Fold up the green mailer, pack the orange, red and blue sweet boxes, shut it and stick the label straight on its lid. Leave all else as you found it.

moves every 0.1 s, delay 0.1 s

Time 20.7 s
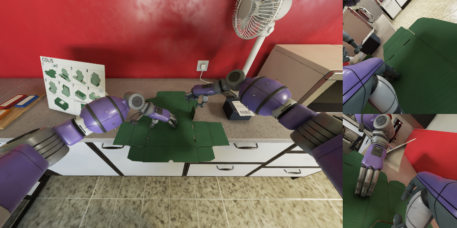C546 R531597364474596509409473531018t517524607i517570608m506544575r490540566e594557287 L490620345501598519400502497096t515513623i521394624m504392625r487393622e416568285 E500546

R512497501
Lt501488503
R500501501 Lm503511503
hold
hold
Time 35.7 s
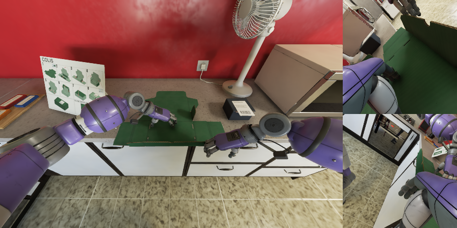C546 R553616305500600500400500508076t515502624i521592626m504592625r488594622e622551251 L490620346501598519400502497096t515512622i521398626m504394626r487393622e416568285 E500546

R508505533i500499500 Li503508502
R498501535r499499500
R489500533i500501500
R480500529
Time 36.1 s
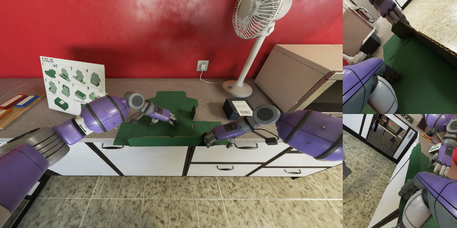C546 R553617317500600500400500508074t515502625i521591626m504592625r488592622e618555257 L490620346501598519400502497096t515512622i521398625m504394626r487393622e416568285 E500546

R473500524
R468500517
R467500509m500501500
R468501499e489504513
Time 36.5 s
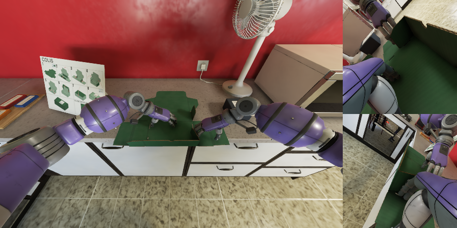C546 R541617325500600500400500508074t515502625i521592626m504591625r487592622e610561267 L490620345501598519400502497096t515512622i521398625m504394626r487393622e416568285 E500546

R471501491 Li503508502
R477500487 Lm500500499
R483501486
R492501492i501502499 Li502507502
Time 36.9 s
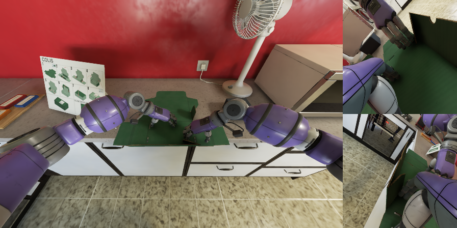C546 R530617321500600500400500508074t515502625i520591626m504592625r487592622e606563271 L490620346501598519400502497096t515512622i521398625m504394625r487393622e416568285 E500546

hold
Lm500500501
hold
Li503507501
Li503506501
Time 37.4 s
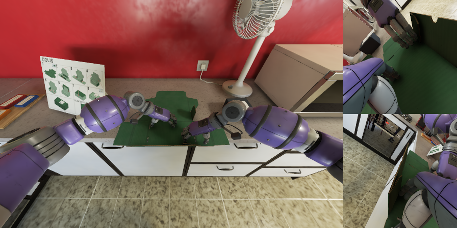C546 R529617320500600500400500508074t515502625i521592625m504592625r487592622e606563271 L490620346501598519400502497096t515512622i521398625m504393625r487393622e416568285 E500546

hold
Li502508502
Ri501500501 Li502509503
Li502510503
